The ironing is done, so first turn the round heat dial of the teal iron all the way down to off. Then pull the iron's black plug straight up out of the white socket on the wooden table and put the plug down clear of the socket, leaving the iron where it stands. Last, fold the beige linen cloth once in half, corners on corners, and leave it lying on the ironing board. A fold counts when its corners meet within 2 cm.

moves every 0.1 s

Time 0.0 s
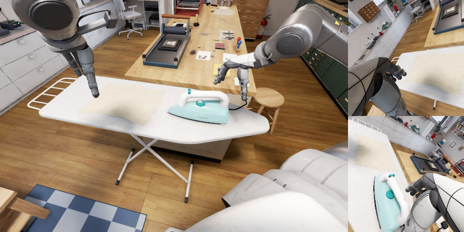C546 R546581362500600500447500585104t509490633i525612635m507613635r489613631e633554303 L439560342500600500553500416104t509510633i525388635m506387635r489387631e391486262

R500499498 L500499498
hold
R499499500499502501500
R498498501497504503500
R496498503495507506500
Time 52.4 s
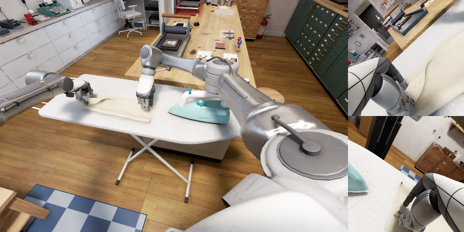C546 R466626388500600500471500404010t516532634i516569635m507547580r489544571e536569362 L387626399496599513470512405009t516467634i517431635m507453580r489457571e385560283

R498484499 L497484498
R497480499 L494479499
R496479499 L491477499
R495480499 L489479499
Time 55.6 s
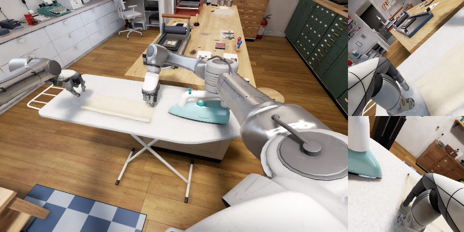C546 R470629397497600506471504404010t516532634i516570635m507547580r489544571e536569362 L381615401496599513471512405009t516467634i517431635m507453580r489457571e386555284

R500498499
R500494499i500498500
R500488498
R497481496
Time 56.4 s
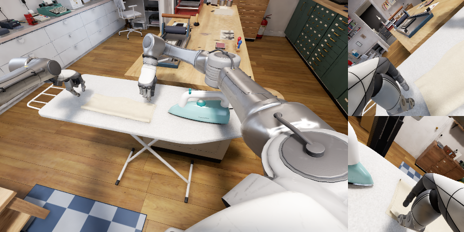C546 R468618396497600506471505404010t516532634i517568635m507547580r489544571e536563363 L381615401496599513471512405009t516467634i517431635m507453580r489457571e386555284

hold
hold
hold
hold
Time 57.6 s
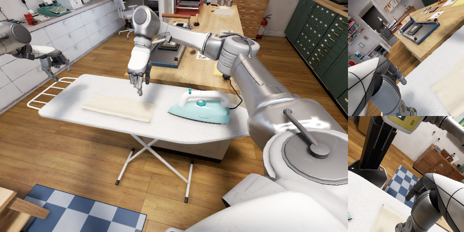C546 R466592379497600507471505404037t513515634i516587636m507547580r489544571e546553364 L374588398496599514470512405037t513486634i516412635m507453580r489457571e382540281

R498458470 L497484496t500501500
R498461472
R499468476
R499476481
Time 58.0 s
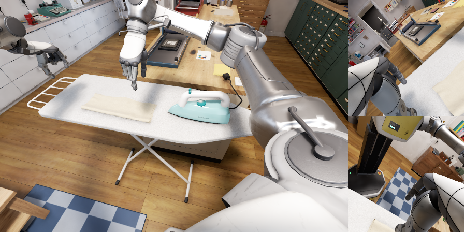C546 R465575367497600507471505404039t512513634i516588636m507547580r489544571e547547365 L373584398496599513471512405039t512487634i516412635m507453580r489457571e383538281

R499486489
hold
L500499497
hold
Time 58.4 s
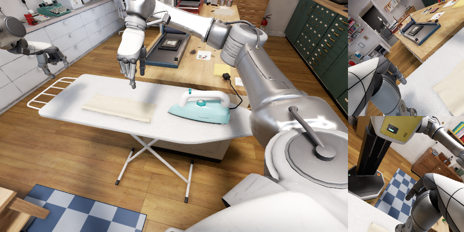C546 R465573365497600506471505404039t512513634i516588636m507547580r489544571e547545364 L373584398496599513471512405039t512487634i516412635m507453580r489457571e383538281

Li500499500
Lt501491501i501489499m500500506r500500502
Lt507461499i504466493m498489534r500501517
Lt512434487i507450482m497442555r497473551
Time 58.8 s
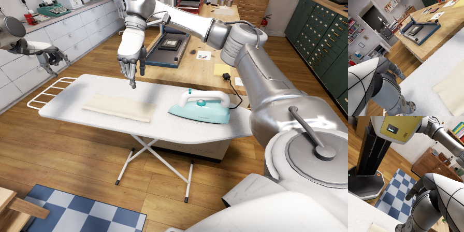C546 R465573365497600506471505404039t512513634i516588636m507547580r489544571e547545364 L373584398496599513471512405029t516464635i518387632m506449605r489459583e383538281

L501499497t515427472i509454477m498395530r493418550
Lt512446469i509471480m500397492r493395517
Lt506474481i506486487r495416481
Li502496496m501488491r499471485
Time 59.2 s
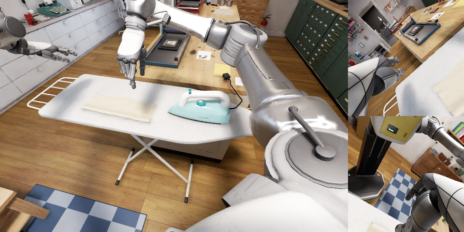C546 R465573365497600506471505404039t512513634i516588636m507547580r489544571e547545364 L373584398496599513471512405041t529400606i529348608m504338614r481349612e383538281

Lt500499498i496511510m500508506r500495495
R500499498 Lt498511499i490543528m499550522r501525515
Lt496529494i491578528m500595500r504577511
Lt494546485i495578515m502594464r507601473
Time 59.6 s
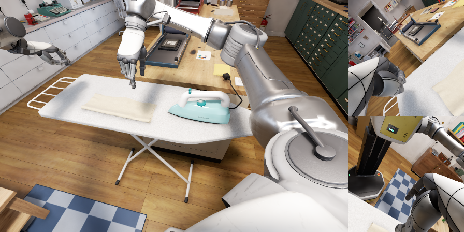C546 R465573365497600506471505404039t512513634i516588636m507547580r489544571e547545364 L373584398496599513471512405002t528411605i519389635m503396635r482384628e383538281

Lt495541482i499554501m503558450r507573444
Li501527497m502517468
Lt500505492
Lt500503498i501508498m500501497r500500495
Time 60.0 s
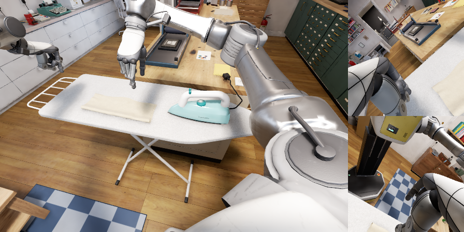C546 R465573365497600506471505404039t512513634i516588636m507547580r489544571e547545364 L373584398496599513471512405000t523450587i518443636m507453585r489456573e383538281

L502501498m500500495
L505510502504500501500m500500495
L510521507508500502500
L513531511511500502500
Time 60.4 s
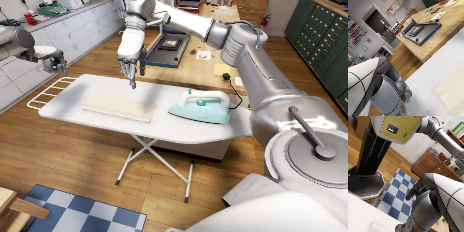C546 R465573365497600506471505404039t512513634i516588636m507547580r489544571e547545364 L376590401494598520470517406000t523452587i519449634m506453580r489456571e381541280

L515536513512500502500
L517539515513500503500e504529502
L517539515514500504500
L518540515514500503500
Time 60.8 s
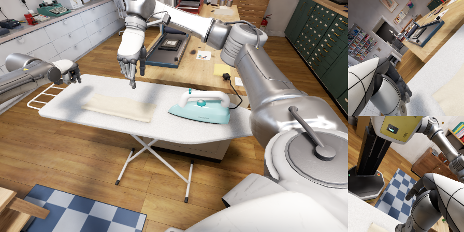C546 R465573365497600506471505404039t512513634i516588636m507547580r489544571e547545364 L382606408490593536469532410000t523452587i519449634m506453580r489456571e381552280

L518540514514500503500
L516540513513500503500
L513540510510500502500
L508535505507500501500
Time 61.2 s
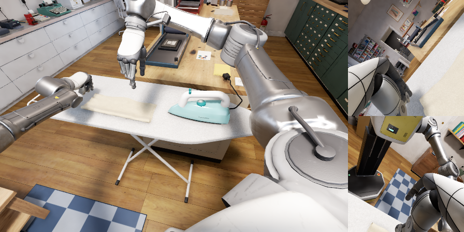C546 R465573365497600506471505404039t512513634i516588636m507547580r489544571e547545364 L387622415487586549468543416000t523452587i519449634m506453580r489456571e388570282

L504526500
L501517497
L500510496
L501505496
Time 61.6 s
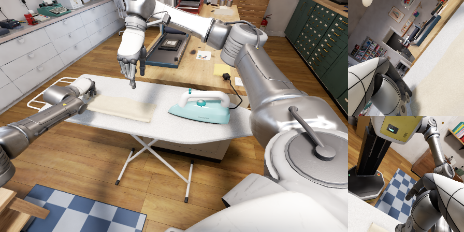C546 R465573365497600506471505404039t512513634i516588636m507547580r489544571e547545364 L387629416487585551467545417000t523452587i519449634m506453580r489456571e392575284

L501504495
hold
hold
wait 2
L501501494
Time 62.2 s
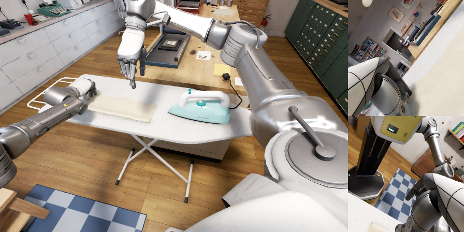C546 R465573365497600506471505404039t512513634i516588636m507547580r489544571e547546365 L387630416487585551467545417000t523452587i519448634m506453580r489456571e393576284

L501500492
L501500491
L501500490
L501500490
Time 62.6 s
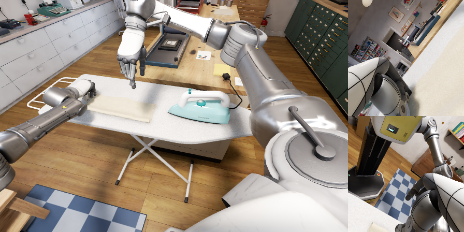C546 R465573365497600506471505404039t512513634i516588636m507547580r489544571e547546364 L387630414487585551467545417000t523452587i518447635m506453580r489456571e391579281

L501499491
L501498493
L501496495i500502499
L501492497
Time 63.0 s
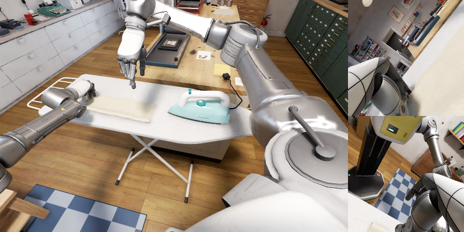C546 R465573365497600506471505404039t512513634i516588636m507547580r489544571e547545364 L387629412487585551468545417000t523452587i519449634m506453580r489456571e389580279

L500486497
L498479496
L496473494
L492466492497500499500
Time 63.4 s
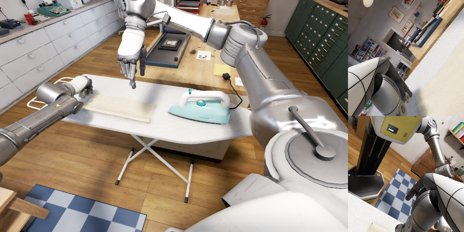C546 R465573365497600506471505404039t512513634i516588636m507547580r489544571e547545364 L386622412487585551468545417000t522453587i519451634m506453580r489456571e385577278

L490461489494500498500
L487458486490500498500
L487459483487500497500
L487458482485500497500
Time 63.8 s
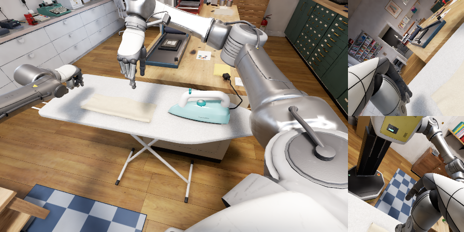C546 R465573365497600506471505404039t512513634i516588636m507547580r489544571e547545364 L381609409489590543469538413000t522453587i519451633m506453580r489456571e379557278

L489459481485500496500
L489459482485500496500
L488461483486500497500
L490466485488500497500
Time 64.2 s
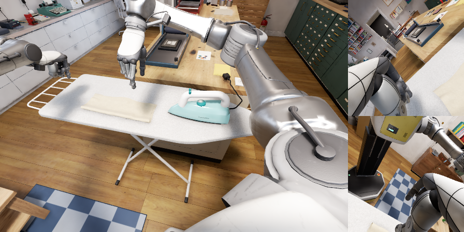C546 R465573365497600506471505404039t512513634i516588636m507547580r489544571e547545364 L375591401494597522471520406000t522453587i519451633m506453580r489456571e379543278

L492474488490500498500
L496484492494500499500
hold
hold
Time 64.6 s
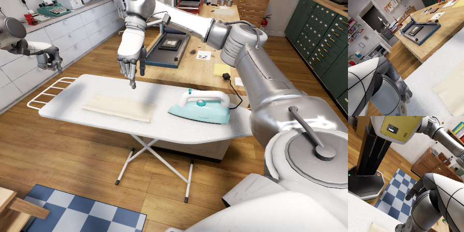C546 R465573365497600506471505404039t512513634i516588636m507547580r489544571e547545364 L373584398496599513471512405000t522453587i519451633m506453580r489456571e382539281

hold
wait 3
L501500497
hold
hold
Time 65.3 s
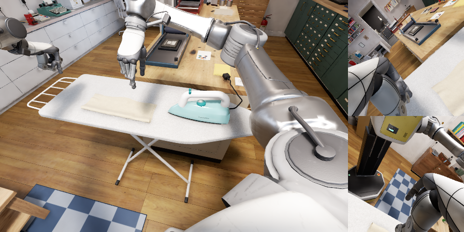C546 R465573365497600506471505404039t512513634i516588636m507547580r489544571e547545364 L373585398496599513471511405000t522453587i519451633m506453580r489456571e382539281

hold
Lt500499502i499495502
Lt498500517i497480505
Lt493517540i496459505
Lt488547543i498448500
